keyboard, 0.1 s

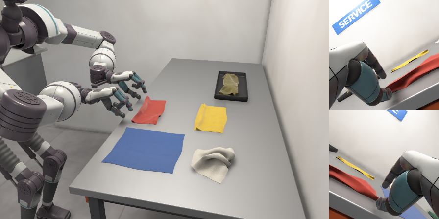R -173 527 1055, 69 70 -17, 68 -71 -17, 15, tips 21 33 153, 23 83 155, 9 55 93. L -121 526 1257, 70 69 -18, -67 72 17, 14, tips 21 -34 153, 23 -82 155, 8 -54 93. Base. Camera 1435, 0 44 90, 100 0 0

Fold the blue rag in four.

R> a1 r6 s5 i1 j2 z3 L> r6 s2 i1 j2 z3 thumb 0 2 0 index 0 -3 0
